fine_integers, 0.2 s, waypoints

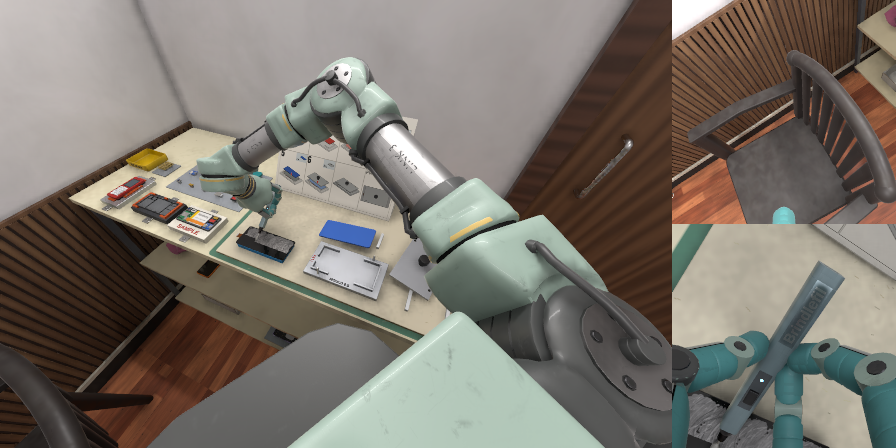R 637 -183 93, 36 -43 -83, -82 -57 -5, 9, tips 0 -19 146, 6 7 143, -6 7 143. L 353 490 335, 79 20 -58, 35 -92 16, 142, tips 0 82 147, 71 -41 147, -71 -41 147. Base. Head -33 47. Camera 93 -43 577, 57 -38 -73, -55 -83 0
63675,-18261,9310,24801,-13139,7969,913,0,-1876,14637,640,711,14321,-602,718,14348,35299,48974,33473,-27023,-6179,-14357,14210,0,8201,14657,7110,-4104,14652,-7110,-4105,14652,0,0,0,-5842,8164

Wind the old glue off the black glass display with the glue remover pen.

63121,-18588,9329,24799,-13137,7965,0,0,-505,14013,-128,-90,13774,188,-97,13751,35294,48973,33473,-27010,-6174,-14370,14210,0,8201,14656,7111,-4104,14652,-7110,-4105,14652,-5,3,0,-5838,8162
